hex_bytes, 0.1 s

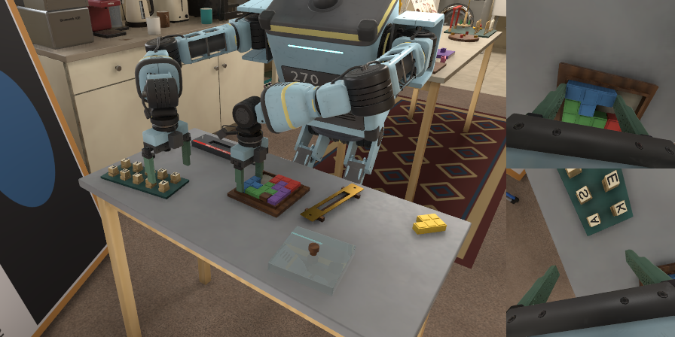R -218 523 936, -1 100 0, 61 0 79, 110. L -7 591 989, 0 100 0, 60 0 80, 76. Base. Camera 629, 0 49 87, 100 0 0

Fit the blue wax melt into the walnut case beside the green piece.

8008008008008008000007F97FC80B80080080059A800800800
